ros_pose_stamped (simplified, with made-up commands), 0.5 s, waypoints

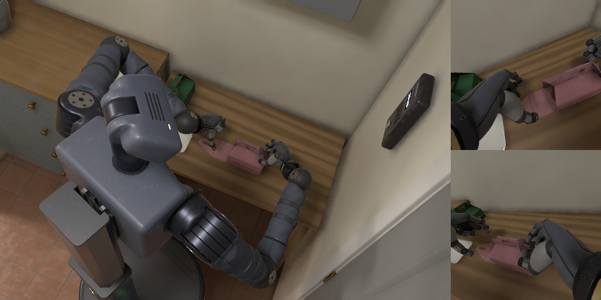R 522 -90 94, -22 68 -70, 95 31 0, 8, tips 18 31 106, 18 63 108, 6 44 75, -10 40 66, -21 39 59. L 473 66 76, 9 -34 -93, -95 -32 2, 47, tips 16 -3 124, 16 -86 121, 6 -43 74, -10 -40 66, -21 -39 59. Base. Camera -218 -401 1448, 42 26 -87, 67 -74 10
right_pose: {position: {x: 0.5221, y: -0.0901, z: 0.0944}, orientation: {x: -0.544, y: -0.746, z: -0.227, w: 0.311}}
right_gripper: {position: 0.0075}
right_thumb: {thumb_x: 0.0180, thumb_y: 0.0307, thumb_z: 0.1060}
right_index: {index_x: 0.0177, index_y: 0.0627, index_z: 0.1080}
right_middle: {middle_x: 0.0064, middle_y: 0.0438, middle_z: 0.0745}
right_ring: {ring_x: -0.0097, ring_y: 0.0405, ring_z: 0.0659}
right_little: {little_x: -0.0214, little_y: 0.0388, little_z: 0.0593}
left_pose: {position: {x: 0.4725, y: 0.0660, z: 0.0758}, orientation: {x: 0.801, y: -0.570, z: 0.141, w: 0.114}}
left_gripper: {position: 0.0467}
left_thumb: {thumb_x: 0.0155, thumb_y: -0.0032, thumb_z: 0.1243}
left_index: {index_x: 0.0155, index_y: -0.0864, index_z: 0.1211}
left_middle: {middle_x: 0.0060, middle_y: -0.0433, middle_z: 0.0741}
left_ring: {ring_x: -0.0098, ring_y: -0.0403, ring_z: 0.0658}
left_little: {little_x: -0.0214, little_y: -0.0390, little_z: 0.0595}
base: {forward: 0.0000, left: 0.0000, turn_left: 0.000}

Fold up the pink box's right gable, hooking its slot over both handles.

right_pose: {position: {x: 0.5219, y: -0.0899, z: 0.0944}, orientation: {x: -0.544, y: -0.746, z: -0.227, w: 0.311}}
right_gripper: {position: 0.0079}
right_thumb: {thumb_x: 0.0181, thumb_y: 0.0305, thumb_z: 0.1061}
right_index: {index_x: 0.0172, index_y: 0.0632, index_z: 0.1080}
right_middle: {middle_x: 0.0064, middle_y: 0.0439, middle_z: 0.0745}
right_ring: {ring_x: -0.0098, ring_y: 0.0404, ring_z: 0.0659}
right_little: {little_x: -0.0211, little_y: 0.0388, little_z: 0.0594}
left_pose: {position: {x: 0.4610, y: 0.1017, z: 0.0498}, orientation: {x: 0.809, y: -0.585, z: 0.047, w: 0.037}}
left_gripper: {position: 0.0345}
left_thumb: {thumb_x: 0.0148, thumb_y: -0.0128, thumb_z: 0.1107}
left_index: {index_x: 0.0154, index_y: -0.0793, index_z: 0.1088}
left_middle: {middle_x: 0.0060, middle_y: -0.0433, middle_z: 0.0742}
left_ring: {ring_x: -0.0098, ring_y: -0.0404, ring_z: 0.0659}
left_little: {little_x: -0.0207, little_y: -0.0393, little_z: 0.0589}
base: {forward: 0.0001, left: 0.0000, turn_left: 0.000}
